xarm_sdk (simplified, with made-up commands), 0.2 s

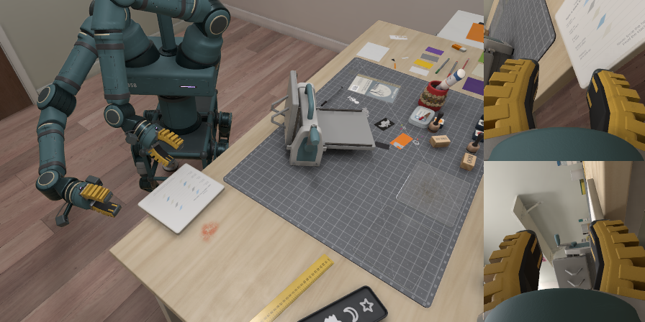R 724 -27 46, 31 95 5, -6 7 -100, 44. L 547 111 65, 38 83 -41, 21 -51 -84, 44. Camera 1232 349 769, -68 -3 -73, -5 100 0
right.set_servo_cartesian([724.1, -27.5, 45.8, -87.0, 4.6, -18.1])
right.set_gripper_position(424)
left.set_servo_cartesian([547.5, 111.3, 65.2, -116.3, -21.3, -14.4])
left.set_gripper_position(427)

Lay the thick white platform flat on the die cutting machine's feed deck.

right.set_servo_cartesian([715.5, -16.9, 37.8, -86.7, 3.6, -12.1])
right.set_gripper_position(413)
left.set_servo_cartesian([534.6, 107.6, 52.2, -108.1, -16.3, -20.5])
left.set_gripper_position(411)
